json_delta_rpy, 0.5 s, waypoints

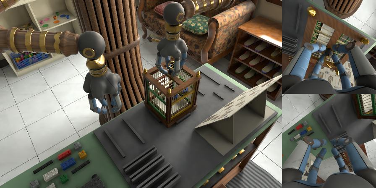R 521 -358 340, 0 0 -100, 97 26 0, 31, tips 0 -25 179, 24 0 179, 0 25 179, -25 0 178. L 478 3 296, 0 0 -100, -94 33 0, 36, tips 0 28 179, 28 0 179, 0 -28 179, -28 0 179. Base. Camera 1054 -528 973, -58 35 -73, 58 81 -7

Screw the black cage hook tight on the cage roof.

{"right": {"position": {"x": 0.1, "y": 0.0, "z": 0.0}, "thumb": {"thumb_x": 0.0, "thumb_y": -0.7, "thumb_z": 0.1}, "index": {"index_x": -0.1, "index_y": -0.1, "index_z": 0.0}, "middle": {"middle_x": 0.0, "middle_y": 0.5, "middle_z": -0.4}, "ring": {"ring_x": 0.1, "ring_y": -0.1, "ring_z": 0.0}}, "left": {"position": {"x": 0.2, "y": 0.1, "z": 0.3}, "rotation": {"roll": 0.0, "pitch": -0.4, "yaw": 58.4}, "thumb": {"thumb_x": 0.0, "thumb_y": -0.2, "thumb_z": -0.1}, "index": {"index_x": 0.6, "index_y": 0.0, "index_z": -0.2}, "middle": {"middle_x": 0.0, "middle_y": -0.7, "middle_z": -0.2}, "ring": {"ring_x": 0.1, "ring_y": 0.0, "ring_z": 0.0}}, "base": {"forward": 0.0, "left": -0.1, "turn_left": 0.0}}
